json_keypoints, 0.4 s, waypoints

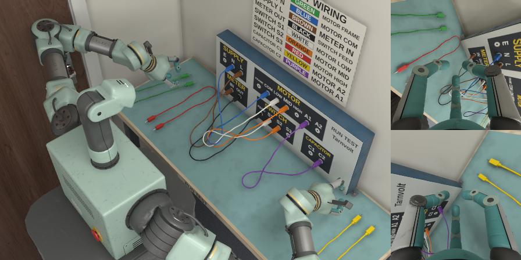R 581 -307 132, 83 0 -56, -56 0 -83, 29, tips 0 -23 146, 20 11 146, -20 11 146. L 485 367 200, 65 6 -76, 76 7 65, 30, tips 0 23 147, 20 -11 146, -20 -11 147. Base. Camera -261 -752 1411, 40 54 -75, 78 -62 -3
{"right": {"points": [482.1, -306.7, 199.8, 595.1, -307.0, 152.5, 567.5, -307.0, 111.9], "thumb": [0.0, -22.8, 146.2], "index": [19.6, 10.8, 146.2], "middle": [-19.8, 10.8, 146.3]}, "left": {"points": [408.0, 359.8, 291.3, 504.3, 368.3, 216.0, 466.6, 364.8, 183.8], "thumb": [0.0, 22.7, 146.7], "index": [19.9, -11.1, 146.5], "middle": [-20.1, -11.4, 146.6]}, "base": [0.0, 0.0, 0.000]}

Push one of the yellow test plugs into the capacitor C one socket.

{"right": {"points": [495.1, -367.5, 130.2, 602.9, -366.7, 72.1, 571.3, -367.0, 34.4], "thumb": [0.0, -22.7, 146.1], "index": [19.4, 10.5, 145.8], "middle": [-20.0, 11.1, 146.4]}, "left": {"points": [408.4, 359.6, 291.2, 504.7, 368.0, 215.9, 467.0, 364.6, 183.7], "thumb": [0.0, 22.3, 146.0], "index": [19.2, -10.6, 145.9], "middle": [-19.3, -11.5, 146.0]}, "base": [0.1, 0.0, 0.000]}
